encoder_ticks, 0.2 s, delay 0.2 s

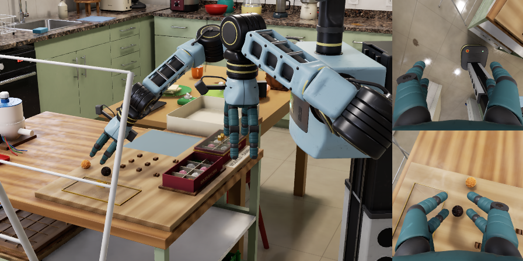R joints 100 37 -121 86 -118 53 -10, 645 -233 88, 56 -15 -82, -25 -97 0, 34, tips 18 -25 131, 19 25 132, -19 25 131, -19 -25 131. L joints 149 79 -113 132 -58 109 -34, 302 279 313, 0 0 -100, 0 -100 0, 112, tips 19 66 131, 19 -66 131, -19 -66 131, -19 66 131. Torso joints 733. Base. Camera 447 1339 708, -5 -94 -33, -100 5 0
3189,2465,669,3032,708,2653,1935,34,18,-25,131,19,25,132,-19,25,131,-19,-25,131,3743,2946,763,3546,1390,3283,1660,112,19,66,131,19,-66,131,-19,-66,131,-19,66,131,733,0,0,2048

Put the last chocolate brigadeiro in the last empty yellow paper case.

3163,2457,662,3020,684,2636,1956,34,18,-25,131,19,25,132,-19,26,132,-19,-25,131,3743,2946,763,3546,1389,3283,1659,112,19,66,131,19,-66,131,-19,-66,131,-19,66,131,733,0,0,2048
